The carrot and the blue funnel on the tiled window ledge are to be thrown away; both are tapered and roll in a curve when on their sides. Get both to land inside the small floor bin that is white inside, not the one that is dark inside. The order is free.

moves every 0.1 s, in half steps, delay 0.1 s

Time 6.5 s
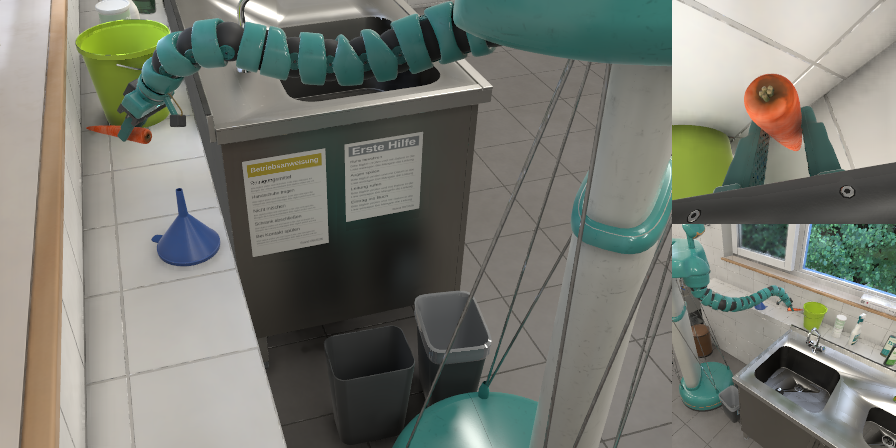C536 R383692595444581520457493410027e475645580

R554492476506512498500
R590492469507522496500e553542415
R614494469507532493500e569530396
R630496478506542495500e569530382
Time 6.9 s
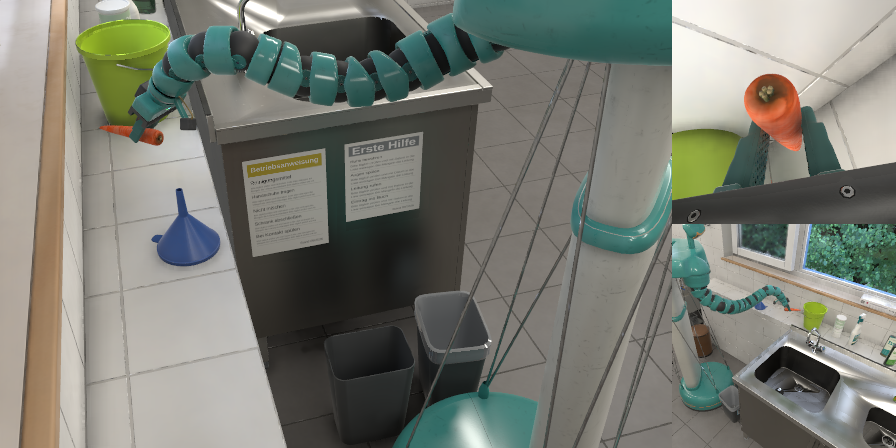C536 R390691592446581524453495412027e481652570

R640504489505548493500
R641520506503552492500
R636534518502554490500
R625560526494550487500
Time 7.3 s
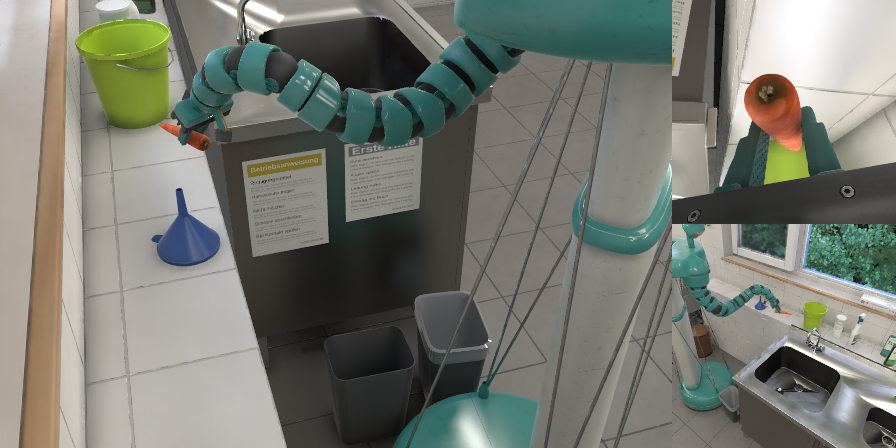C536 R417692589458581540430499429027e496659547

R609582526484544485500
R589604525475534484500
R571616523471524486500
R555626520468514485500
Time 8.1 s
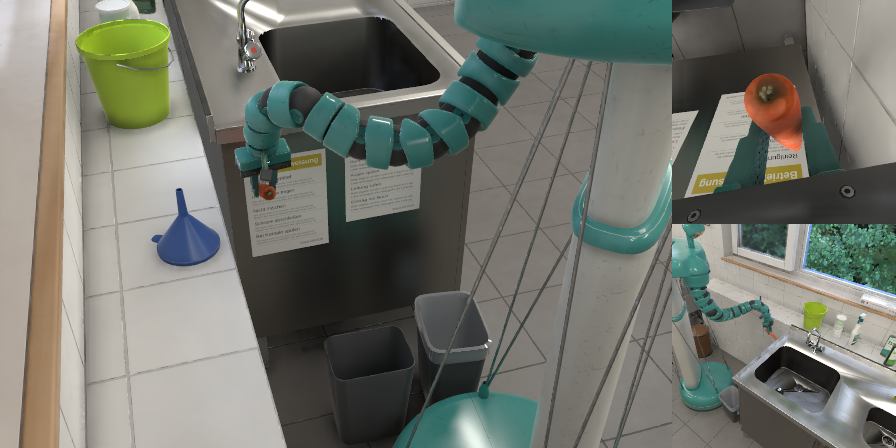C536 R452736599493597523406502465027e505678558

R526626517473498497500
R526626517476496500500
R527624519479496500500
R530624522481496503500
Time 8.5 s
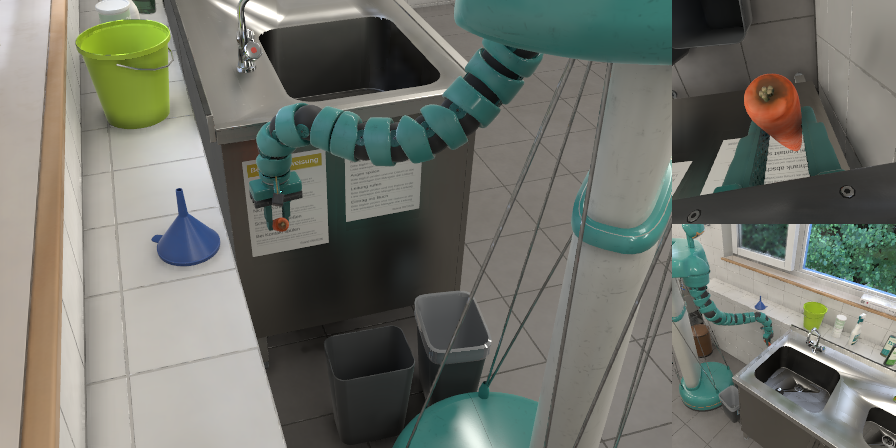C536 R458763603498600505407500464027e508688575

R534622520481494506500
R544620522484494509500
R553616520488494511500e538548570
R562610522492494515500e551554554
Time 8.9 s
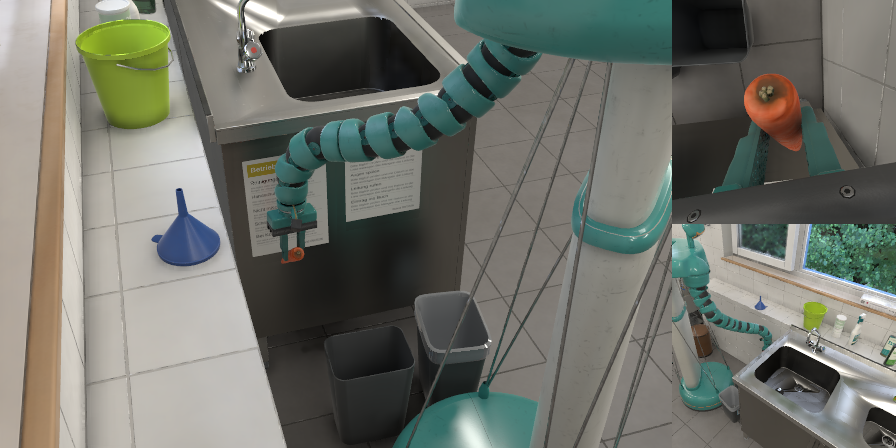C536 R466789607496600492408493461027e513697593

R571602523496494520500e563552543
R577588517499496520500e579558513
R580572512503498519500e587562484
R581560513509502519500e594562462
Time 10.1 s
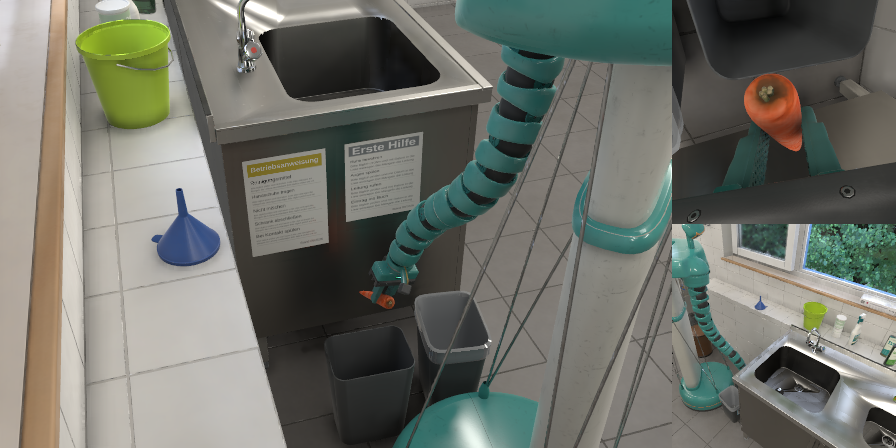C536 R521830613469594515410476465027e563727574

R631508491541524485500
R612502491538522485500
R600498489534520484500
R597492494532518482500
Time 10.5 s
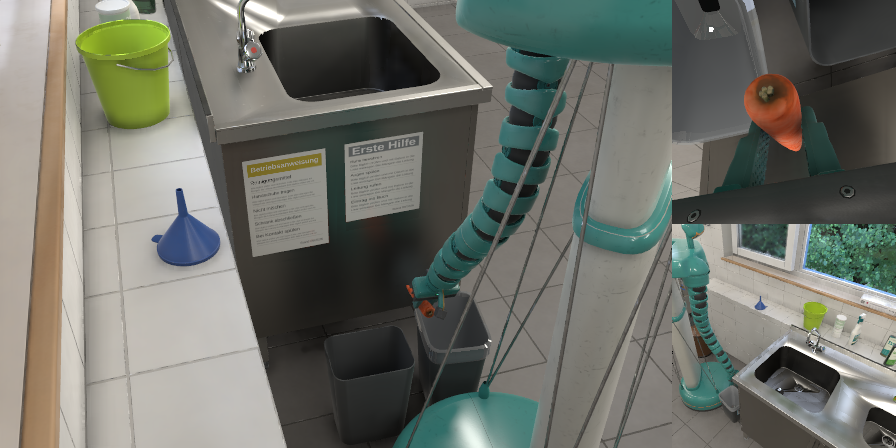C536 R548832611481588544403491476027e572728556

R591492491529518482500
R573492492522516486500e501504483
R551492495516512488500
R528494499
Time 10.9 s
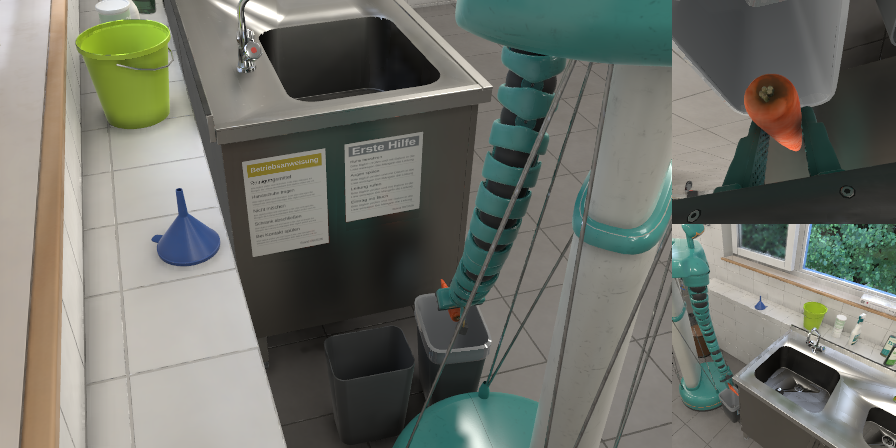C536 R566831609497579561401506488027e570728549

hold
hold
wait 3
R500500500
hold
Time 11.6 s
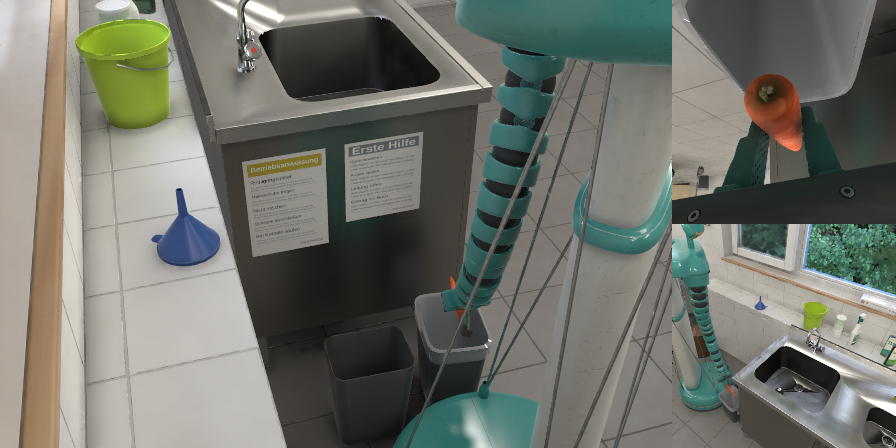C536 R570830609501577564401509490027e571728549

hold
hold
R496512504
R492524509
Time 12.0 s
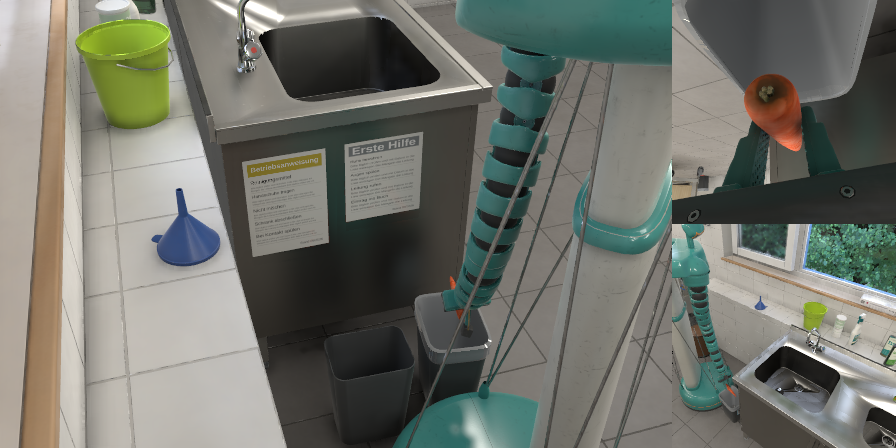C536 R570830609501577564401509490027e571728549

R492524512
R495516510500500500500
R497508503
hold
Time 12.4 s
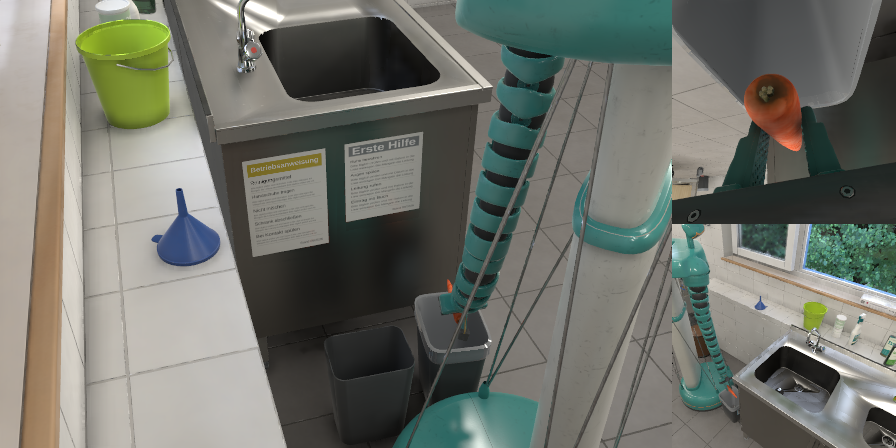C536 R568835611501577564401509491027e572731559

hold
hold
hold
R500506500e500508500
R500522500e500524500
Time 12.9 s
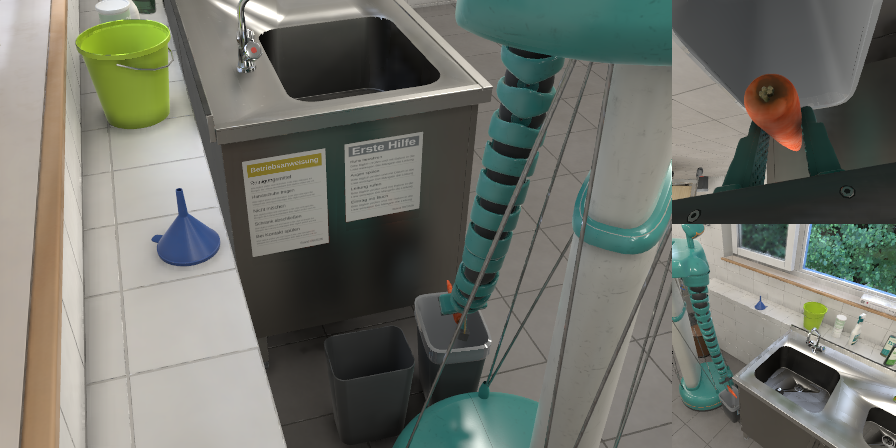C536 R568835611501577564401509490027e572731561

R500538500e502540509
R500552497e513546542
R499558496e497560487
R500552503e523542565
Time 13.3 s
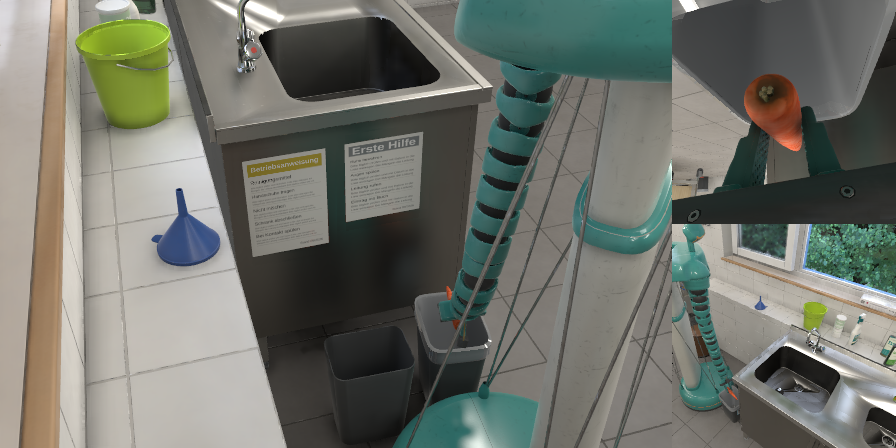C536 R568842611501577564401509490027e574738566

R500548497e518544551
R504548504e511546528
R501550499e515542535
R500542500e491546478
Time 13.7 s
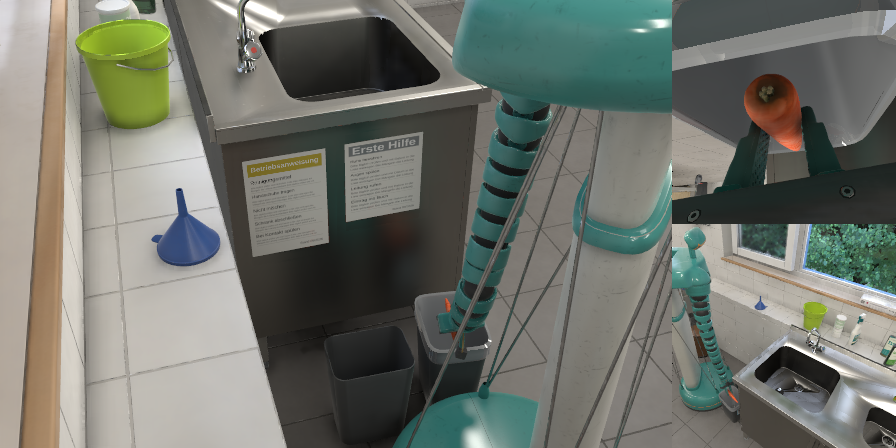C536 R568852611501577563401509490027e575748570

R500530500e476538425
hold
hold
hold
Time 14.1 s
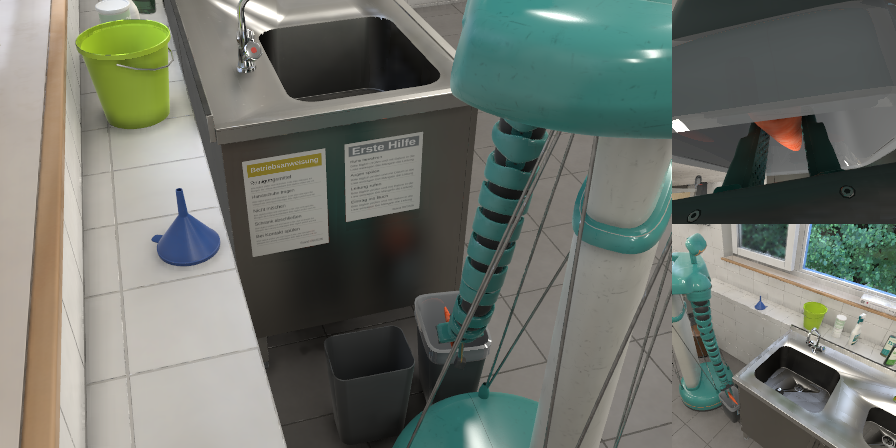C536 R568860611501577564401509490027e572755561

hold
hold
R500498500500500500522
hold
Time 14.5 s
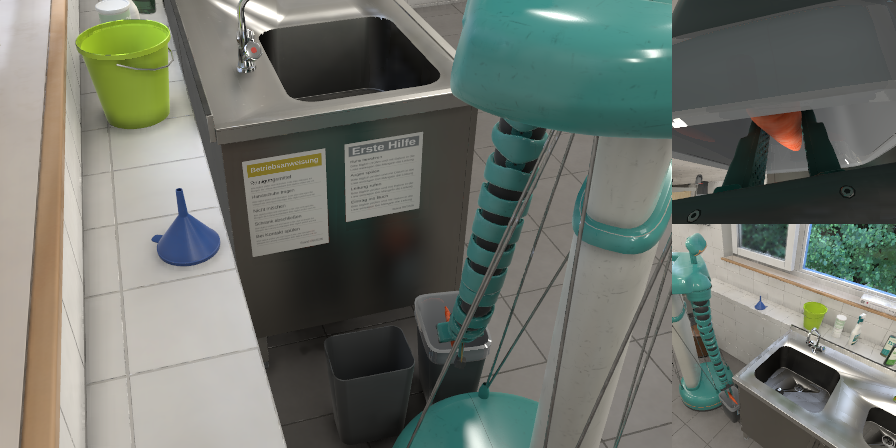C536 R568859611501577564401509490027e572755561

hold
hold
hold
hold
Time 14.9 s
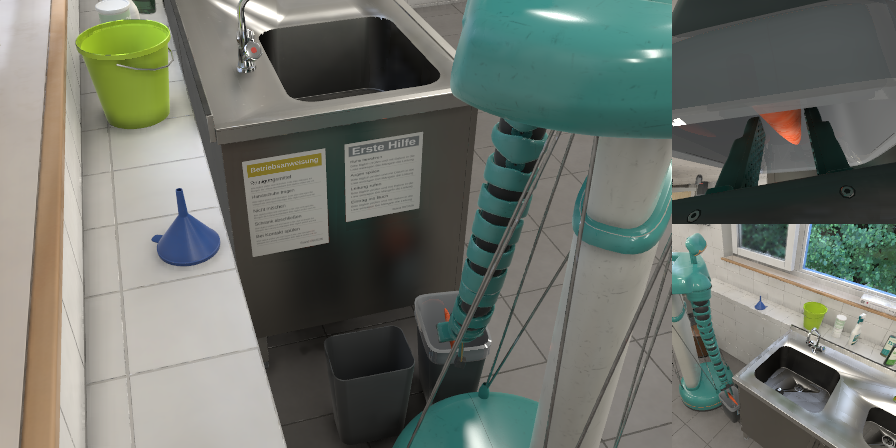C536 R568859611501577564401509490046e572755560

hold
hold
hold
R500494500e501496507
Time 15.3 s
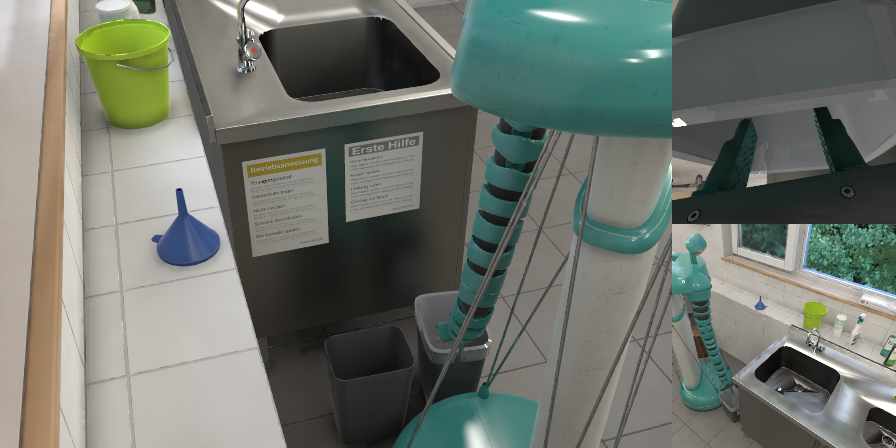C536 R568859611501577564401509490049e572755560

R500484500e501486507
R500472500e502472506
R500458500e499462496
R499448499e494452481
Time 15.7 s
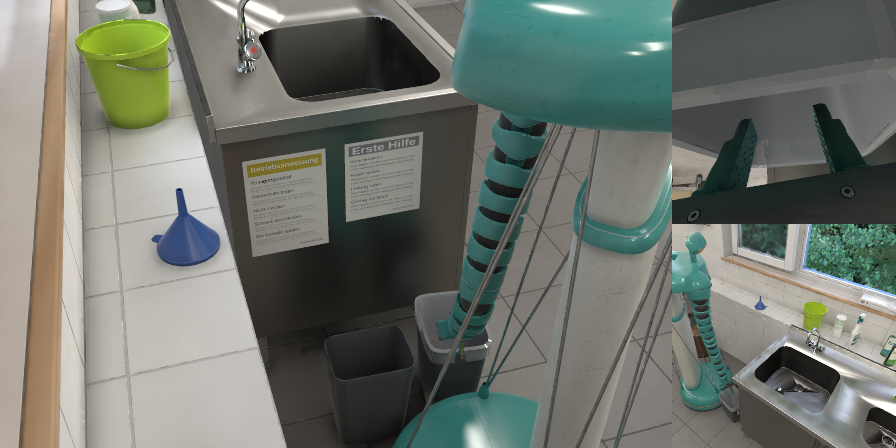C536 R568856611501577564401509490049e572752560

R500442497e492450473
R500448500e497452487
R500454497e500456500
R500458497e501458507
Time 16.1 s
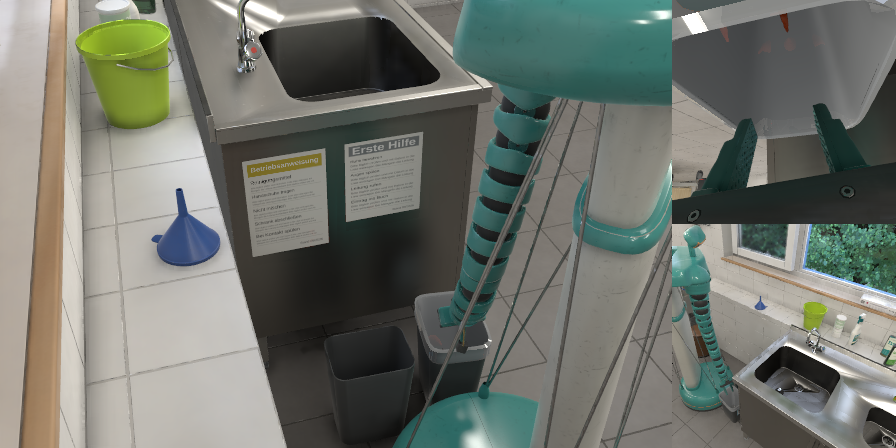C536 R568845612501577564401509490049e571742556

R500454497e500456497
R499456499e501458501
R499458499e501458504
R500456500e499458501
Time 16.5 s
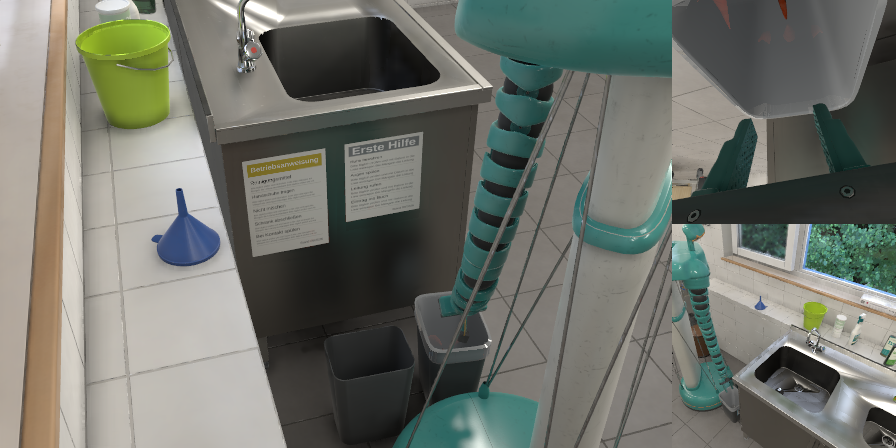C536 R568836611501577564401509490049e571733556

R500456500e501458501
R499454499e500456500
R499456499e502456506
R500458497e502456509
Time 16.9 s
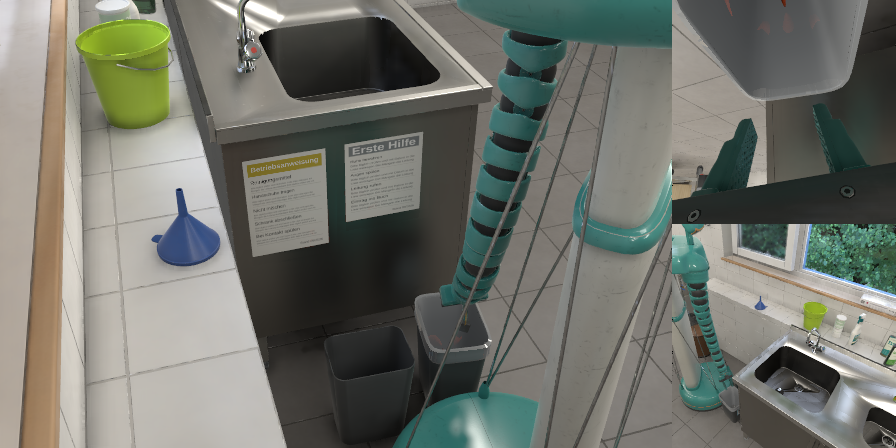C536 R568828612501577564401509490049e571724556

R500464500e507460526
R500474500e509470535
R501486501e507484523
Re501496504
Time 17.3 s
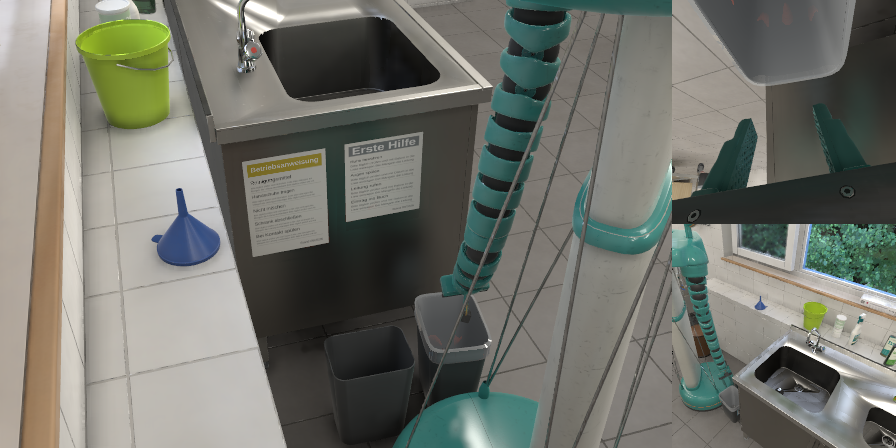C536 R568820611501577564401509491049e572716561

hold
hold
R500498500
hold
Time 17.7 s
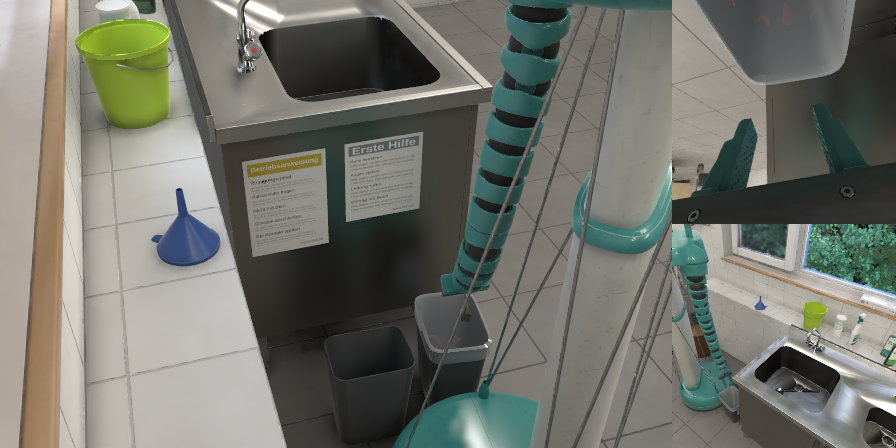C536 R568819611501577564401509490049e572715561

R489500502499498501500
R460506503495492507500
R439506506490484509500
R432502504485482510500
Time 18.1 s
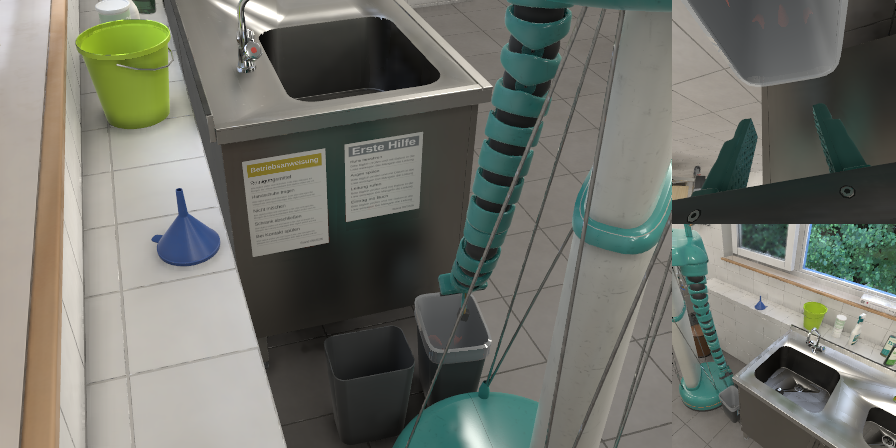C536 R565820612498578563401507488049e572715563

R435494499484482509500
R438492496484482506500
R443490499484482506500
R443490499484480506500
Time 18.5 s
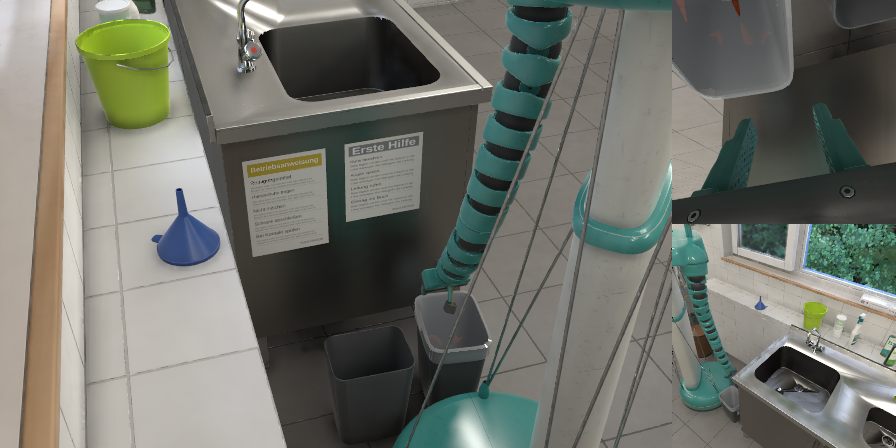C536 R552820612486583553403499475049e568714560

R442490495483480505500
R441488496483480505500
R438488493481480506500
R424480493478474506500e508496536
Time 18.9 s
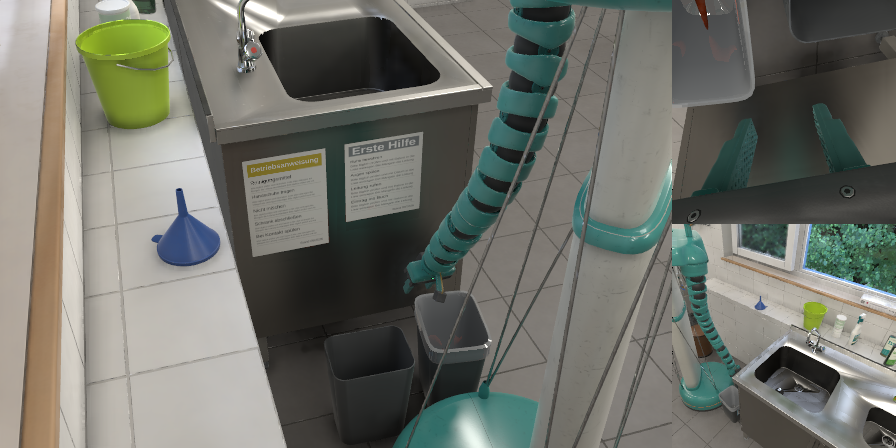C536 R540818612476588540408492462049e569713562

R407472486471468507500e491494548
R395458481467462505500e477488555
R390448475466458504500e461484561
R393438464466454501500
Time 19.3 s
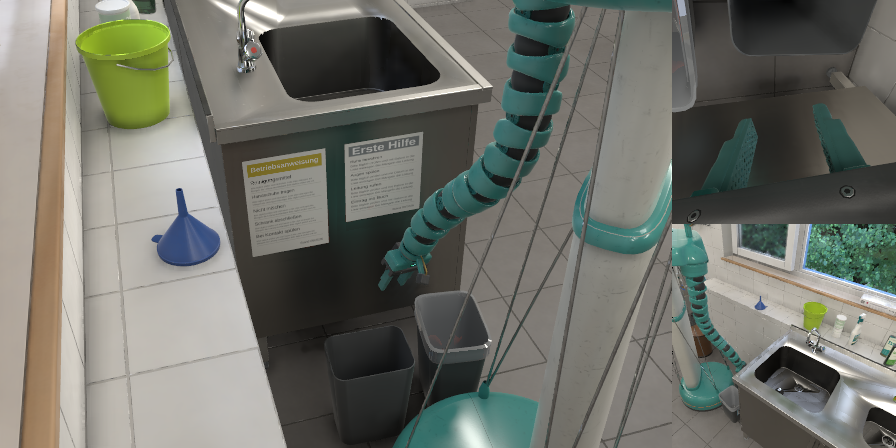C536 R522812610466593517418480446049e568711571

R397428463466454498500
R403418457469454492500
R409410455472456490500
R415404450478458487500
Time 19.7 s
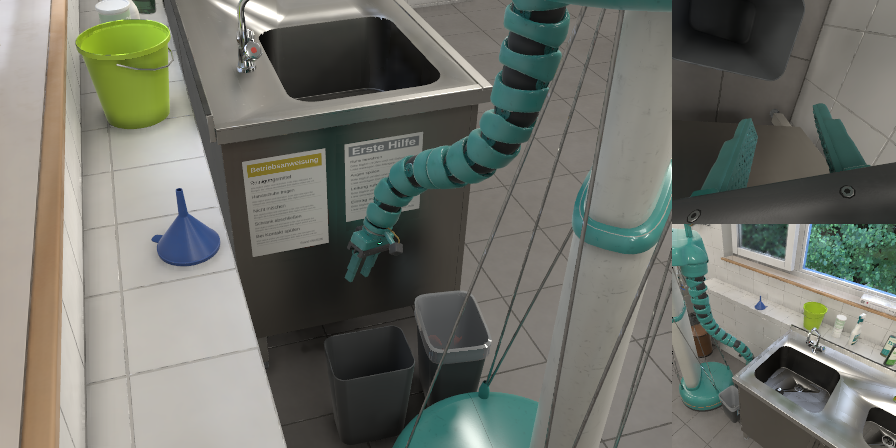C536 R500798602467593484438466429049e555706581

R422402449481460485500
R430398445485462484500
R434392446490462482500
R441394443494464481500
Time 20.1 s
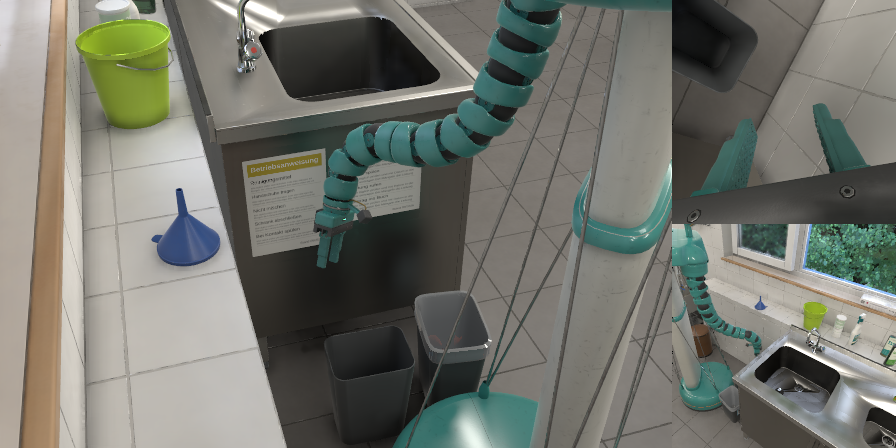C536 R483778591484592465456461419049e537697586

R443392441498466483500e403434484
R448392442500468484500e407430476
R450390440502468485500e410428473
R455402449504472486500
